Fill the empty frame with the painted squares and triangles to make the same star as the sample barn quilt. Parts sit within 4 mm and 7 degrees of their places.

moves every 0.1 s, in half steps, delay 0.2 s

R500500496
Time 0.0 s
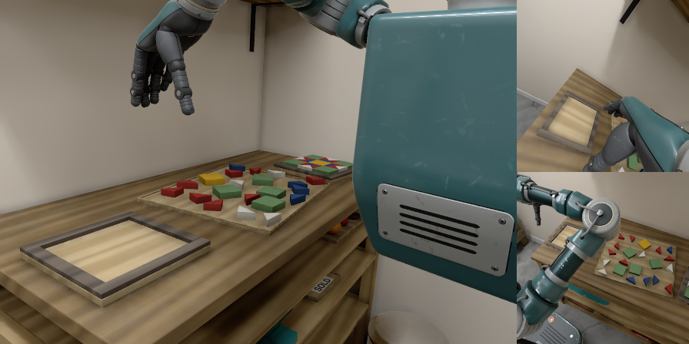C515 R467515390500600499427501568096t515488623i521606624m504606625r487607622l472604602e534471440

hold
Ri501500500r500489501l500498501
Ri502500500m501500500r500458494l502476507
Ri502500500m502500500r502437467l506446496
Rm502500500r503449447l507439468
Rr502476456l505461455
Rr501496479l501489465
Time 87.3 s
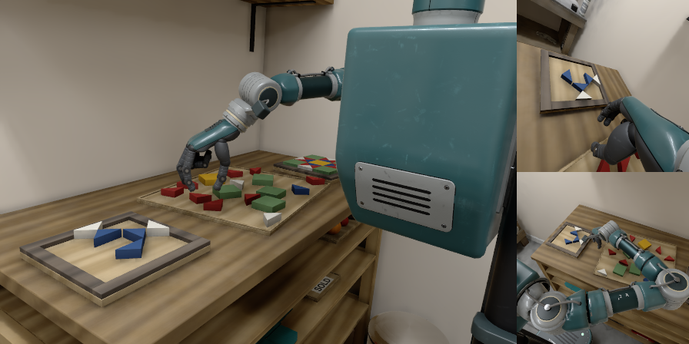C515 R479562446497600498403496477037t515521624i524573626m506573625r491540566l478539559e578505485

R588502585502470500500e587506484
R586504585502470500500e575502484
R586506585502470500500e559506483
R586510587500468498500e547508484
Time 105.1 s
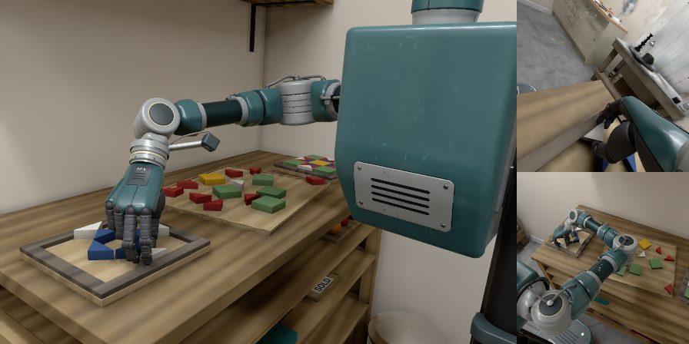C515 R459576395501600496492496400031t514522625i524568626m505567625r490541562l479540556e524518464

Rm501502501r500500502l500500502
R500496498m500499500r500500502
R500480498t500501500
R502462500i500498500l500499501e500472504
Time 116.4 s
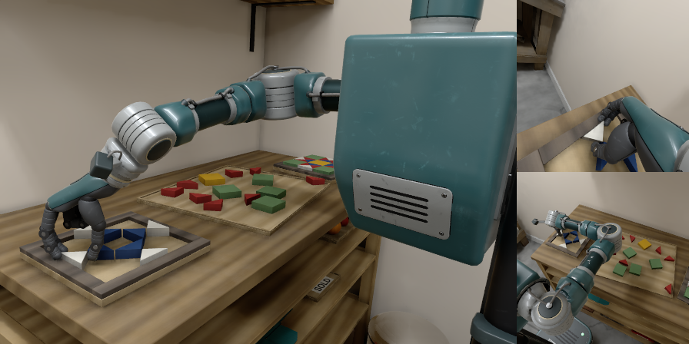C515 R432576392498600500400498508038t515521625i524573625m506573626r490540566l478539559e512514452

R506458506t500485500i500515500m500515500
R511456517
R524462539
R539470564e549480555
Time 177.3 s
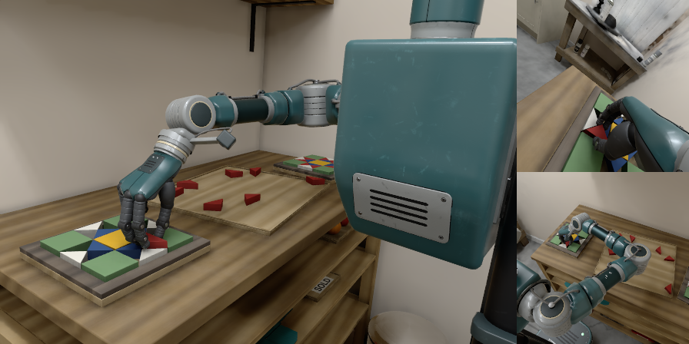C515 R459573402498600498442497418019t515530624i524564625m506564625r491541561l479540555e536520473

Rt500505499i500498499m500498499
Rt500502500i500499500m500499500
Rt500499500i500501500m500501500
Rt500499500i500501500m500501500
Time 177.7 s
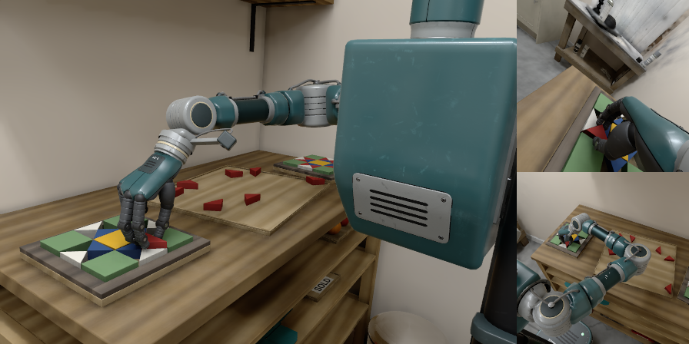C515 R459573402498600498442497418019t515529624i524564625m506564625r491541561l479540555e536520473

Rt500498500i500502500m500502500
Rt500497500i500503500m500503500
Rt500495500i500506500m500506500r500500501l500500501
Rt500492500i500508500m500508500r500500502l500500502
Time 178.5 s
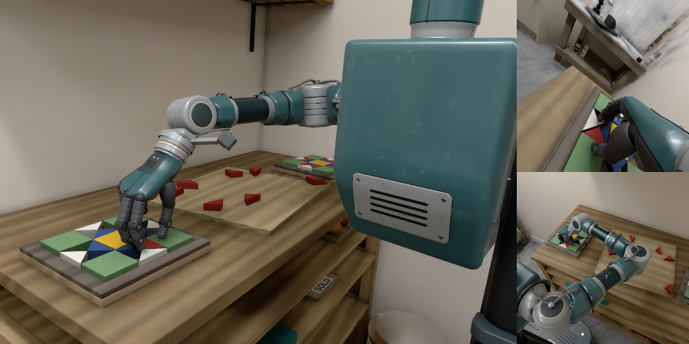C515 R459573402498600498442497418039t515520625i524574626m506573625r491541563l479540557e536520473

Rr500500502l500499501
hold
Rr500499501
Rl501500501
hold
R500498498t500498500i500502500m500502500
R500482496
R500462498
R500452506
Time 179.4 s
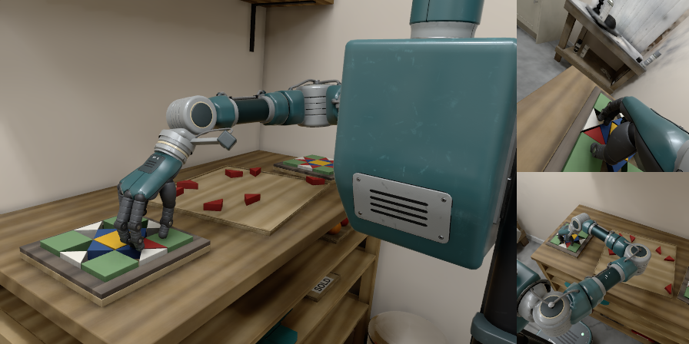C515 R459573402498600498442497418041t515519625i524575626m506574626r490540566l479539560e536520473

R501454522500504500500
R499462550500508500500
R500470578500510498500
R497478600500514500500
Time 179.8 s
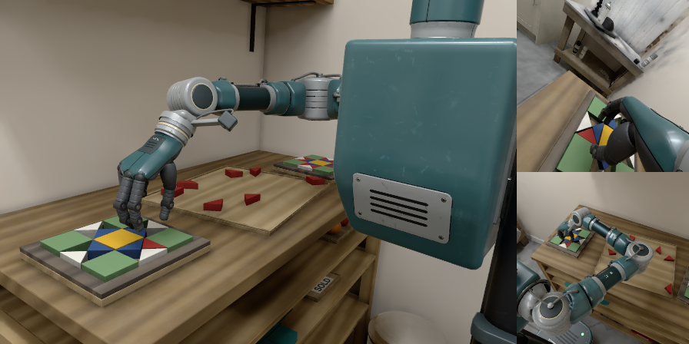C515 R458564404497600498441497419044t515517625i524576626m506576626r490540566l479539560e537516474

R496484614500516500500e549492523
R498490618500516500500
R498494618500516500500
R498500618500516498500
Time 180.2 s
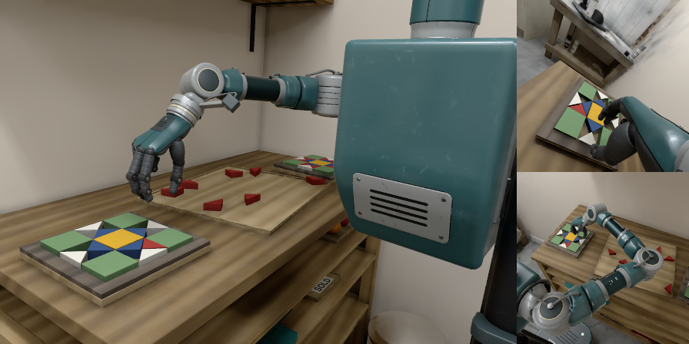C515 R458558429497600498433497426044t515517625i524576626m506576626r490540566l479539560e550514480

R498502620500516498500
R498504620502516500500e522500507
R498506618502516500500
R498510618502518500500
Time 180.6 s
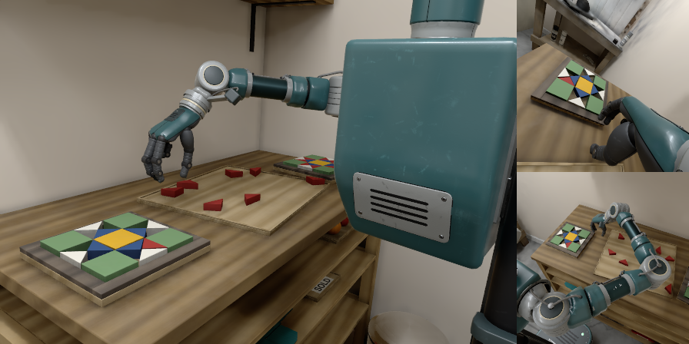C515 R458558452498600498425497434044t515517625i524576626m506576626r490540566l479539560e555516482

R496518616500518500500
R496526616500516500500
R496530610500514500500e474510491
R499534592502512500500
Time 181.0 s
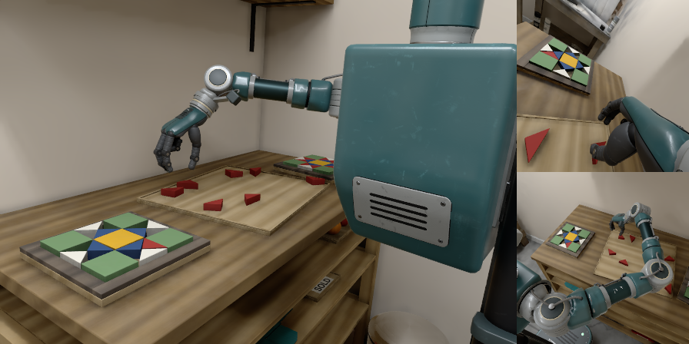C515 R458561479497600498417497444044t515517625i524576626m506576626r490540566l479539560e557517482

R498534570502510500500
R500534544502508500500
R499526522
R502514508502502500500
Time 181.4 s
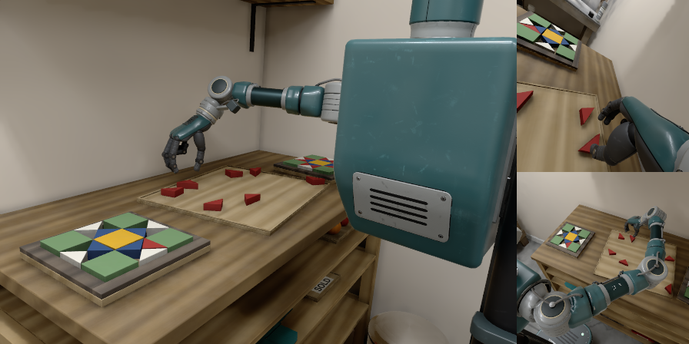C515 R457568500497600498412497452044t515517625i524576626m506576626r490540566l479539560e552520480

hold
R500498496
hold
hold
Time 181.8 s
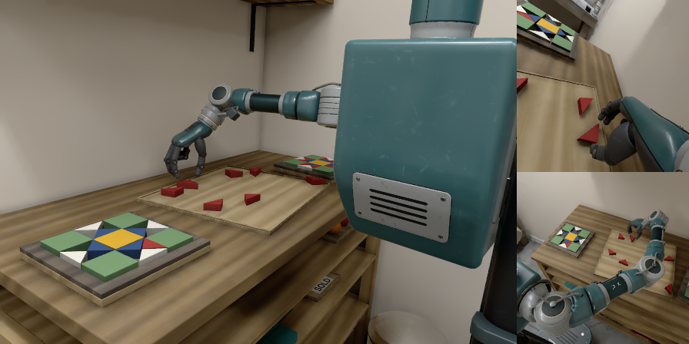C515 R457572503497600499411497454044t515517625i524576626m506576626r490540566l479539560e550522480

hold
hold
R500496494
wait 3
R502508498
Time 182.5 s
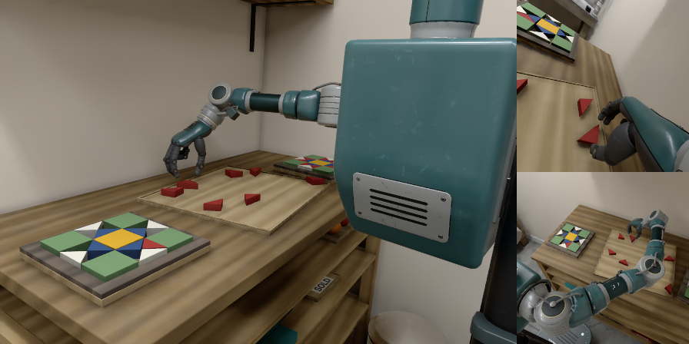C515 R457571503497600499411497454044t515517625i524576626m506576626r490540566l479539560e550521480

R502516500500498500500
R502520498
R500516496
R502514498
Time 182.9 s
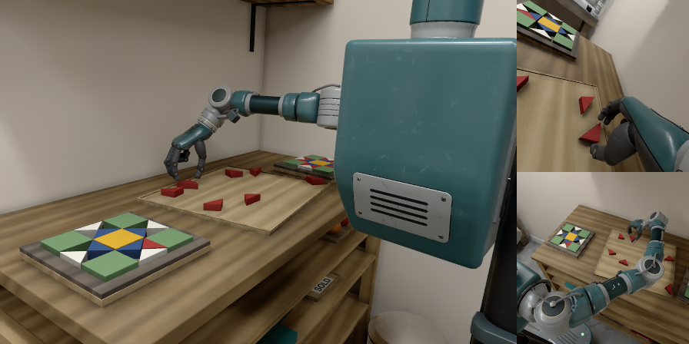C515 R457574503497600499412497453044t515517625i524576626m506576626r490540566l479539560e550522479

R502510498
R500506496
hold
hold
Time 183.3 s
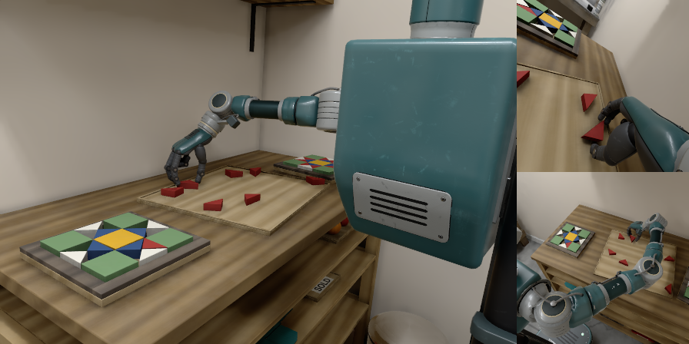C515 R458577503497600499412497453044t515517625i524576626m506576626r490540566l479539560e549524479

hold
Rt500507500i500494500m500494500
Rt500512500i500488500m500488500
Rt500513500i500487500m500487500
Rt500503500i500496500m500498500
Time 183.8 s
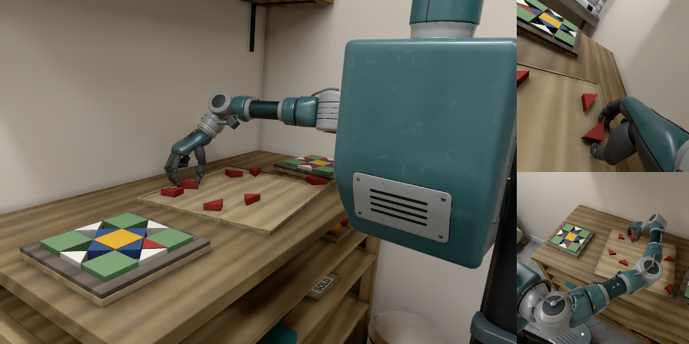C515 R457577503497600499412497453038t515520625i524573626m506573626r490540566l479539560e549524479

Rt500503499i499500499m500501499r500500498l500500499
Rr500500497l500500497
R502492498t500508498i499494499m500496499
R502478496r500500497l500500498
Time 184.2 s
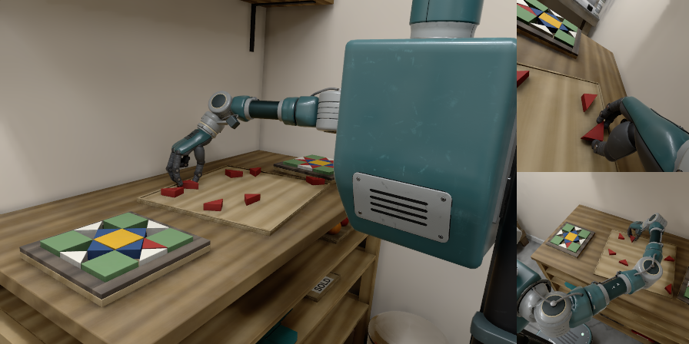C515 R457577503497600499412497453028t515525625i524569626m506567625r490540565l479539559e549524479

R501464490r500501498l500501498
R499456478500502500500i499495499r500501498
R498456456500506500500e525474511
R498462428498512500500
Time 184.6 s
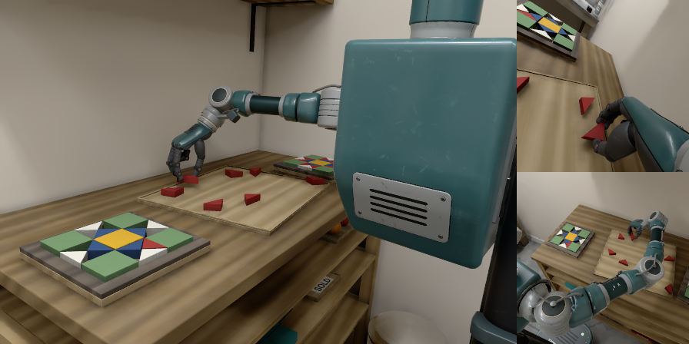C515 R457571501497600499412497454025t515526624i525567626m506565625r490541562l478540556e551522480

R499470400496516500500
R498474382494518502500
R496478374494518502500
R495482370494520502500e514476505
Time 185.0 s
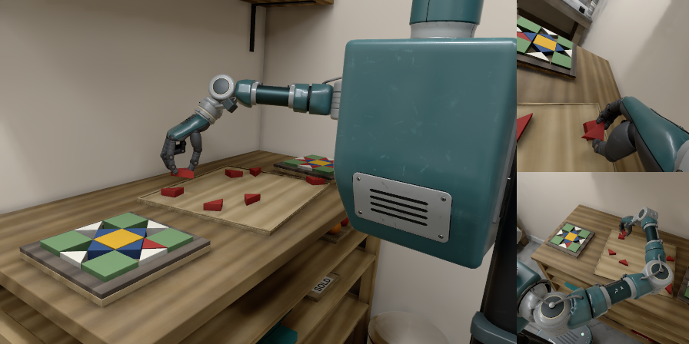C515 R457564482497600497407496464025t515526624i525567626m506565625r490541561l478541555e560517483

R495488370494520502500
R497490370492520502500
R497492370492520502500
R497494370492520502500
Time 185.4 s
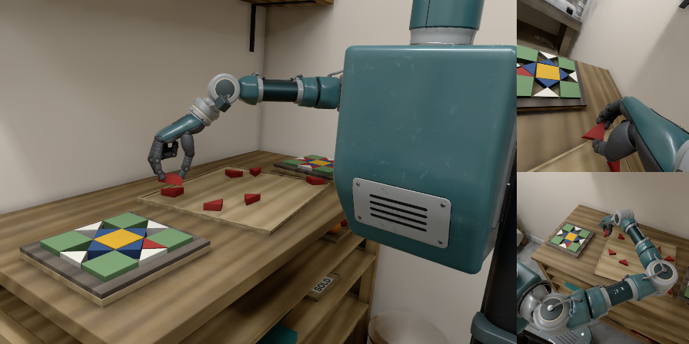C515 R455561458495600494403493476025t515526624i525567626m506565625r490541561l478541555e561513483

R497498370492520502500
R497502370494522502500
R497508370494522502500
R495514370494520504500
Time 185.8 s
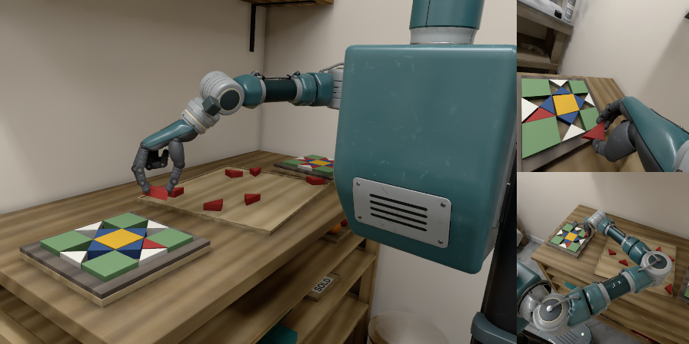C515 R455561430492599489401491490025t515526624i525567626m506565625r490541561l478541555e554510481

R496520382494518504500
R497524404496516504500
R500524430496512502500
R500526454
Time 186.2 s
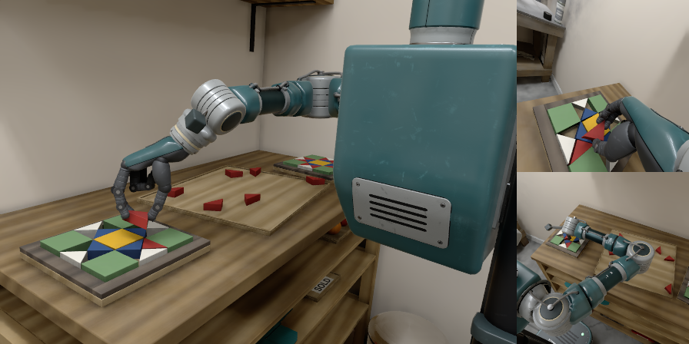C515 R453565401488598487401489506025t515526624i525567626m506565625r490541561l478541555e534517472

R499520476500504500500
R501510490500502500500
hold
hold
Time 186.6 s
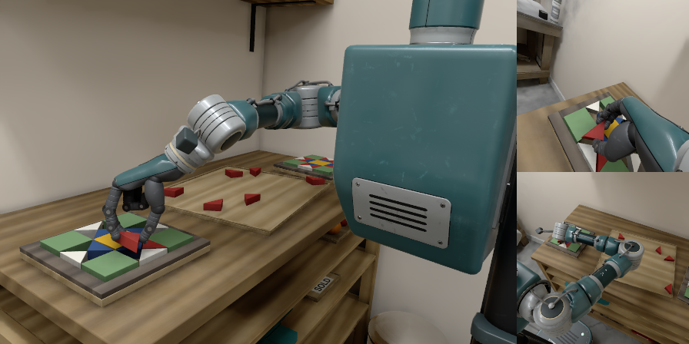C515 R453569395487598487401489510025t515526624i525567626m506565625r490541561l478541555e530521469

hold
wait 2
R498500500
hold
hold
